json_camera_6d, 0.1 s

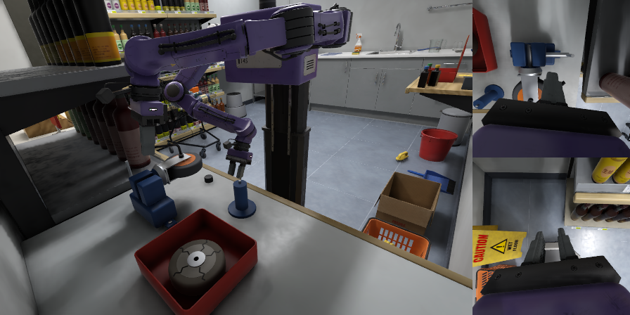R -8 90 943, -22 98 4, -86 -21 47, 28. L -220 -19 578, -8 94 33, -60 -31 74, 0. Base. Camera 1252, -8 -89 -45
{"right": {"position": [-0.008, 0.090, 0.943], "rotation": [-0.468, -0.068, -0.881, -0.857, -0.209, 0.471], "gripper": 0.028}, "left": {"position": [-0.220, -0.019, 0.578], "rotation": [-0.795, 0.136, -0.591, -0.601, -0.311, 0.736], "gripper": 0.000}, "base": [0.000, 0.000, 0.000]}

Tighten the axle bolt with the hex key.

{"right": {"position": [-0.009, 0.090, 0.944], "rotation": [-0.469, -0.068, -0.881, -0.857, -0.208, 0.472], "gripper": 0.028}, "left": {"position": [-0.222, -0.030, 0.600], "rotation": [-0.796, 0.137, -0.589, -0.599, -0.315, 0.736], "gripper": 0.000}, "base": [0.000, 0.000, 0.000]}
